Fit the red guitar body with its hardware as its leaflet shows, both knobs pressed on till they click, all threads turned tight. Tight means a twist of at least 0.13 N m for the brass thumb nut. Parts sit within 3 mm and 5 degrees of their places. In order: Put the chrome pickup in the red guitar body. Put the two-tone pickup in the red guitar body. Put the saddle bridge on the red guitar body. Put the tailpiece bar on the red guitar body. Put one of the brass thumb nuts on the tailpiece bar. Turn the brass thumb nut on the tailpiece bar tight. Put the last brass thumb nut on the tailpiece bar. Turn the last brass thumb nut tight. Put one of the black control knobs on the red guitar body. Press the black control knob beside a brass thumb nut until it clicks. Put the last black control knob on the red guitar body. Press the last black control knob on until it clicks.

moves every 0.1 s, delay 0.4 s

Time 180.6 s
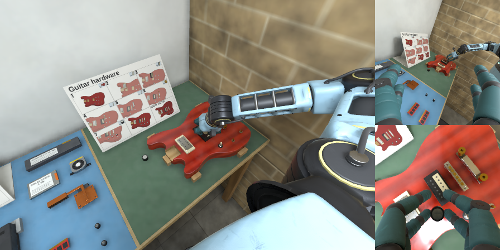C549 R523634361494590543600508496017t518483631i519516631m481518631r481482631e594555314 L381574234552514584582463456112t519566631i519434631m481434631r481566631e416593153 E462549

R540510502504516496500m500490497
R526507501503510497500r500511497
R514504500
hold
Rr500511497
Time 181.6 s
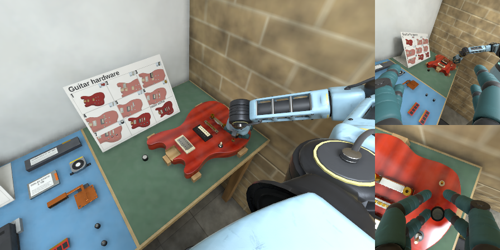C549 R552639363524588541587499451017t518483631i519516631m481518631r481482632e598554309 L381574233552514584582463456112t519566631i519434631m481434631r481566631e416593153 E462549

R500499498
hold
Rr500512495
Rm500487496
hold
hold
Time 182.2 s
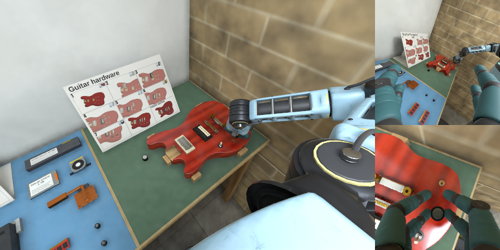C549 R552639362524588541587499451017t518483631i519516631m481518632r481483632e598554309 L381574233552514584582463456112t519566631i519434631m481434631r481566631e416593153 E462549

R499503500500500501500
R498507500m500486495r500513495
R497509500
R498509500
R498507500
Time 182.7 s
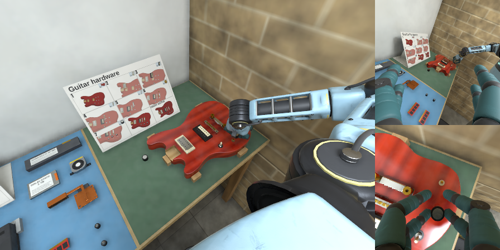C549 R552639362524588541587500451017t518483631i519516631m481518632r481483632e598554309 L381574233552514584582463456112t519566631i519434631m481434631r481566631e416593153 E462549

R500505500
R500504499
R501504499m500485494r500513494
R501505499
R501506499r500514494
